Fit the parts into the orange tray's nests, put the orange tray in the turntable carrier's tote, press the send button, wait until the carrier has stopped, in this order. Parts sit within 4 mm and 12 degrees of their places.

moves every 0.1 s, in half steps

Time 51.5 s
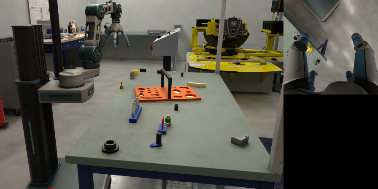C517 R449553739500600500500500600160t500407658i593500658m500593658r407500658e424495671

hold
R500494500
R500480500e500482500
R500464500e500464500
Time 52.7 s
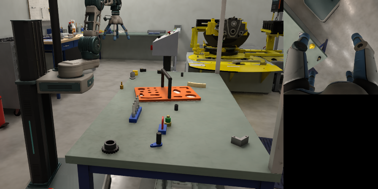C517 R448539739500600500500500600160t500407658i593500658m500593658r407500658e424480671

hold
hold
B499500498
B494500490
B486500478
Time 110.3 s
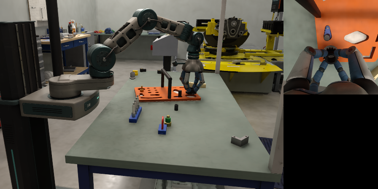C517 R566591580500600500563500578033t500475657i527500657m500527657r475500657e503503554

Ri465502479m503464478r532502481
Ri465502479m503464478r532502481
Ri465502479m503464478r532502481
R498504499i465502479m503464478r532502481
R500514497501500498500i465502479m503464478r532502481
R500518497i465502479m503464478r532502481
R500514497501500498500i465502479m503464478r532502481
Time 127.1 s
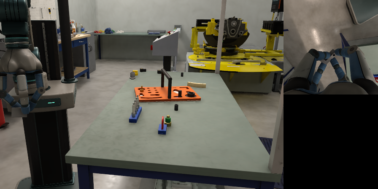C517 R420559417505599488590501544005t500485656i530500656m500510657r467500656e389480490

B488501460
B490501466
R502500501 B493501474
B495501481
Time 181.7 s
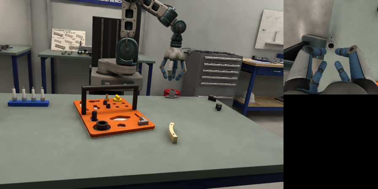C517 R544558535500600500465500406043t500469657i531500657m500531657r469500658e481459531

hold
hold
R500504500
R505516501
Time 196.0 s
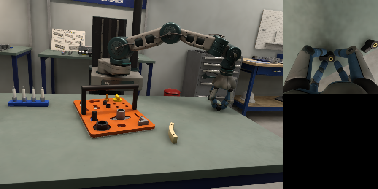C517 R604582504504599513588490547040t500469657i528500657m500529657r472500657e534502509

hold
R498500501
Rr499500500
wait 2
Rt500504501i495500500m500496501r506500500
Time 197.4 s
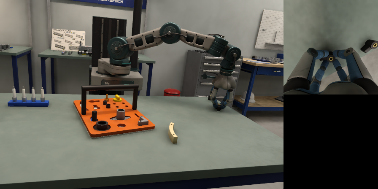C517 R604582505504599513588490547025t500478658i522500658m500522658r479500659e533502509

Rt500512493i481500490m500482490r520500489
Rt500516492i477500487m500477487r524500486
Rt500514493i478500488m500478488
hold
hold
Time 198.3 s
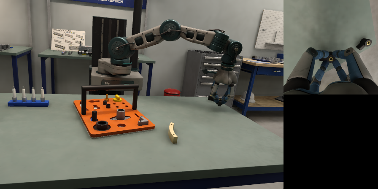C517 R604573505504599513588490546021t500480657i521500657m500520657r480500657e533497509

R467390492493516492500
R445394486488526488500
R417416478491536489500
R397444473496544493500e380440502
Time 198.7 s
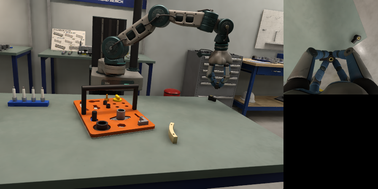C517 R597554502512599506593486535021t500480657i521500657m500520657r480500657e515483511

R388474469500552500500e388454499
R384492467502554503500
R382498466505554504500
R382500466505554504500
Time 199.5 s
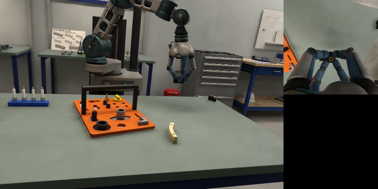C517 R545549488512599498589488456021t500480657i521500657m500520657r480500657e471467513

R382500466504554502500
R382498466504554502500
R383498468503554501500
R382500466503554501500
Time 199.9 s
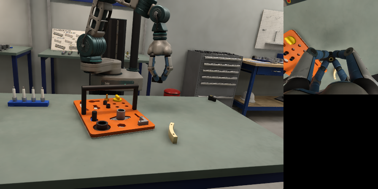C517 R520549481511599495565489424021t500480657i521500657m500520657r480500657e453462517

R382500466501554502500
R383500465501554502500
R383500468502554499500
R382498466502556499500
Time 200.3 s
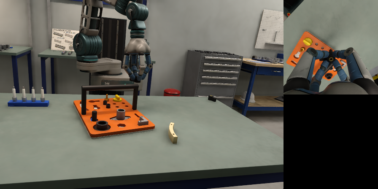C517 R496549474509599492530490405021t500480657i521500657m500520657r480500657e438460523

R382498466502556499500
R384500467502554499500
R388506469499552498500
R395516469499548498500
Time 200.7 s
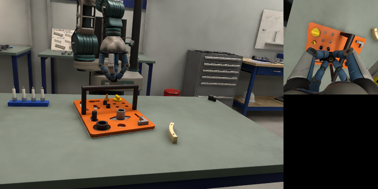C517 R471550467507599490491490401021t500480657i521500657m500520657r480500657e428460529

R416546476499538498500
R439580483499528498500
R466592490500516500500e508514463
R488586496500506500500e512520458
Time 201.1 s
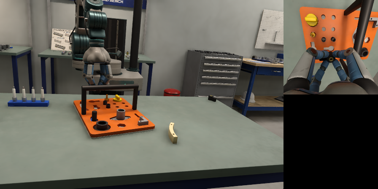C517 R458561463507599488470491405021t500480657i521500657m500520657r480500657e427461526

R501566495e517514462
R508544490e517510469
R508522490
hold
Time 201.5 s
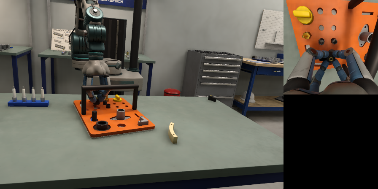C517 R458574462506599488469491405021t500480657i521500657m500520657r480500657e430463520

R501500502
hold
hold
hold
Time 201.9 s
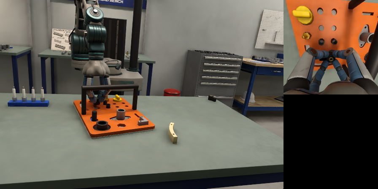C517 R458574462506599488469491405021t500480657i521500657m500520657r480500657e430463520

R503510493501504502500
R507520489501506502500
R506520490
R502512496
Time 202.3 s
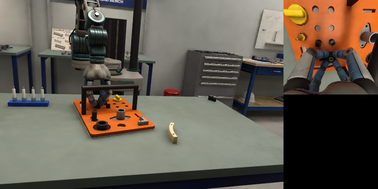C517 R459578460505599488467491406021t500480657i521500657m500520657r480500657e432464516

R500506500498500501500
R501506502
R501506502t500512494r524500486
R501508502
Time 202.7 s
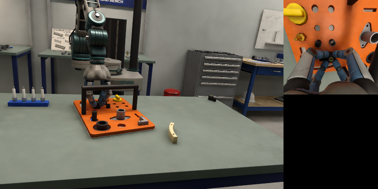C517 R459578460505599488467490406021t500480656i521500657m500520657r481500657e432465516

R501510502
hold
hold
R500502500499500503500
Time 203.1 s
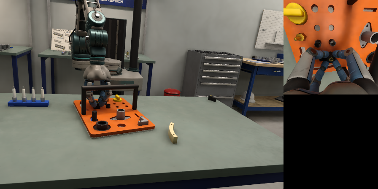C517 R459578460505599488467490406021t500480656i521500657m500520657r481500657e432465516

R500496500499500505500
hold
hold
R500498500
hold
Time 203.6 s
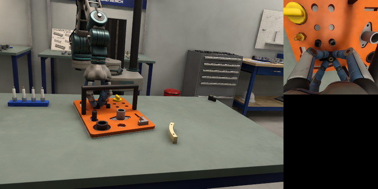C517 R459578460503599487467489406021t500480656i521500657m500520657r481500657e433465516

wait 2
R500502500
R500504500
R500504500
R500504500
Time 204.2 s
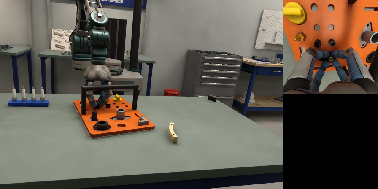C517 R459578460502599487467489406021t500480656i521500657m500520657r481500657e433465516

R500504500
R500506500
hold
R498506501
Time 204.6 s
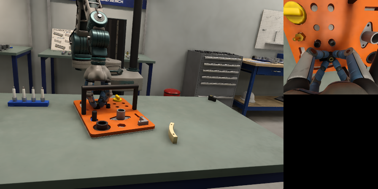C517 R459578460502599487467489406021t500480656i521500657m500521657r481500657e433465515

Rt500511496i478501488m500478488r523501487
hold
hold
R499500503496498500500
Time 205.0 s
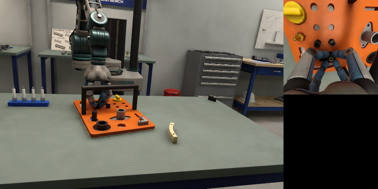C517 R459579460503599487467489406021t500480657i521500657m500521657r481500657e433465515

R498494504493496500500
hold
hold
hold
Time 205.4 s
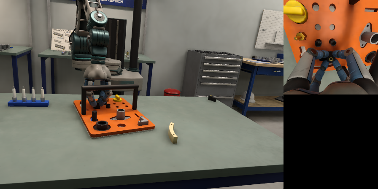C517 R459578460503599485469486406021t500480657i521500657m500520657r480500657e433464517

hold
R500502500
R500504500
R500504500
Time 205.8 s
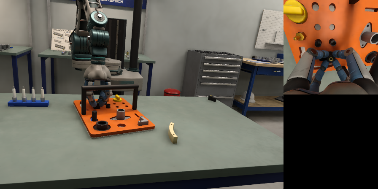C517 R459578460503599484469486406021t500480657i521500657m500520657r480500657e433464517

R500504500
R499506498
R499506498
R500504500
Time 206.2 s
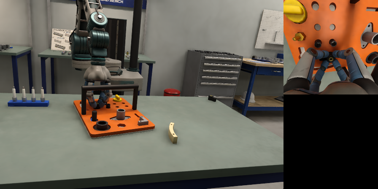C517 R459579460503599484469486406021t500480657i521500657m500520657r480500657e433465516

hold
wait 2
Rt500506498i488500495m500489495r512500494
Rt500501500i500500499m500499500r501500500
Rt500498500i502500500m500502500r498500500
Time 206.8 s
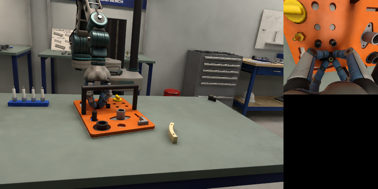C517 R459579460503599484469486406023t500479657i522500657m500521657r479500658e433465516

R500504500t500495500i504500500m500504500r496500500
Rt500490500i509500500m500509499r490500499
Rt500488500i509500500m500510499r489500499
Rt500488501i506500500m500507500r488500500
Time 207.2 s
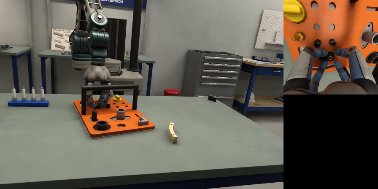C517 R459579460503599484469486406038t500473656i530500657m500530657r471500657e433465516

Rt500489501r493500500
Rt500491502r499500500
Rt500498501i496500499m500497499r504500499
Rt500505499i488500496m500489496r513500496
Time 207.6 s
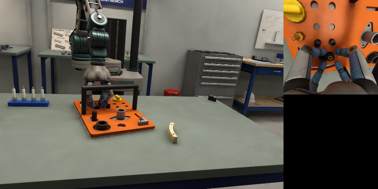C517 R458579460503599484469486406043t500469656i531500657m500531657r468500657e433465516

Rt500511497i481500492m500481493r520500493
Rt500512496i481500491m500481492r519500492
Rt500508498i489500496m500489496r511500496
R500500500t500491504i514500505m500515506r487500505
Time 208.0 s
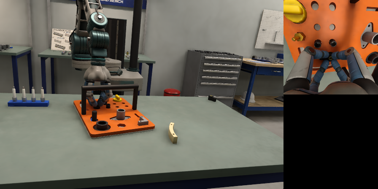C517 R459579460503599484469486406017t500479653i515500651m500515651r480500653e433465516

R499492503t500488506i519500508m500521509r485500506
R497476507t500488505i524500509m500524509r484500506
R494454513t500496501i514500504m500510503r495500502
R491434517t500501499i501500500m500500499r501500499
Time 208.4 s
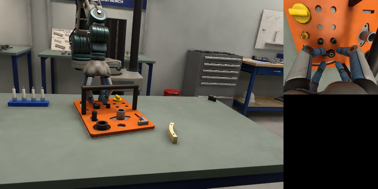C517 R458572462503599484469486406049t500467658i536500659m500536659r466500659e431463520

R503438521500498500500i495500498m500495498
R529456525r503500499
R559478532503496501500
R584490543504492502500
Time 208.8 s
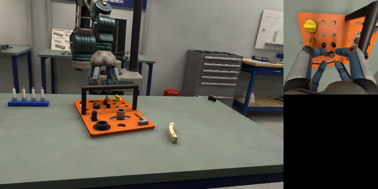C517 R466564468503599485471486405043t500469657i531500657m500531658r469500657e429461528

R597496549504492502500
R599498553504492502500
R599498553504492502500
R599498553504490502500
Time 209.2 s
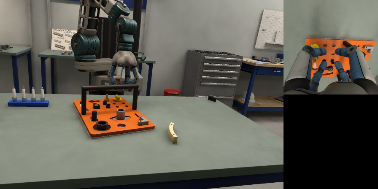C517 R486564478502599487477488404043t500469657i531500657m500531658r470500657e436460525

R601498552504490500500
R601496552504492500500
R598496551503492501500
R599498553503492501500e565514492
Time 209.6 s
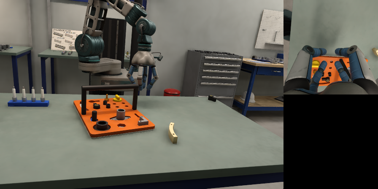C517 R504563488502599489482489402043t500469657i531500657m500531658r470500657e447461521

R599498553503490501500
R596498552504490500500
R600498550504492500500
R600498550503492501500
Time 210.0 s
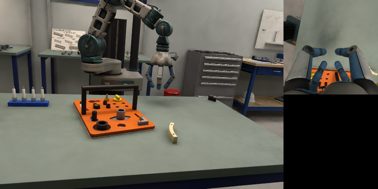C517 R528563500501600492489492401043t500469657i531500657m500531658r470500657e462464520

R599496553503492501500
R599496553503492501500
R600498550504490500500
R600498550504490500500
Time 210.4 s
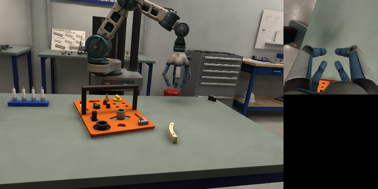C517 R549562511501600494496495400043t500469657i531500657m500531658r470500657e480468520

R598496551503492501500
R599496553503492501500
R599498553502492499500
R598498551503492498500
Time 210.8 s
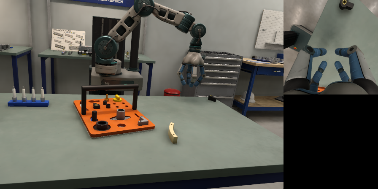C517 R567561520500600496501496400043t500469657i531500657m500531658r470500657e498474523

R598498551503492498500e584538520
R598498551504490500500e587542520
R595498550503492501500e587546525
R591496548502492499500
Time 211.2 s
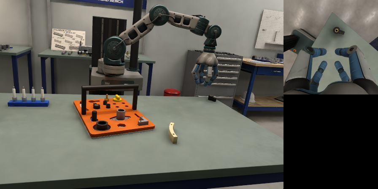C517 R590561532499600499507499400043t500469657i531500657m500531658r470500657e517483527

R576498541502494499500
R554498528502496499500
R530500515
R512500504501498497500
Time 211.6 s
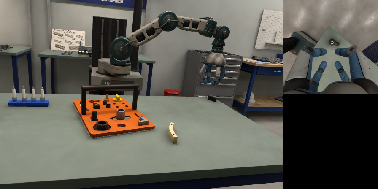C517 R600561537499600500510500400043t500469657i531500657m500531658r470500657e529488531

hold
hold
hold
hold
R502508503500508500500
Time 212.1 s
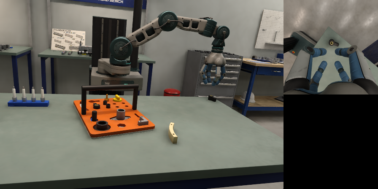C517 R600561537500600500511500401043t500469657i531500657m500531658r470500657e529488531

R509518507500518500500
R515532514500528500500
R519542516500536500500
R519548516500540500500
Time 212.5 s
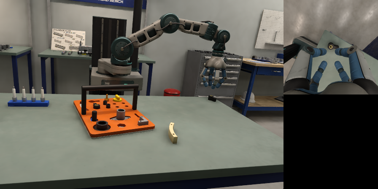C517 R603567540500600500492500400043t500469657i531500657m500531658r470500657e532491533

R518550515500536500500
R511552510500522500500
R505552504499510498500
R500544500
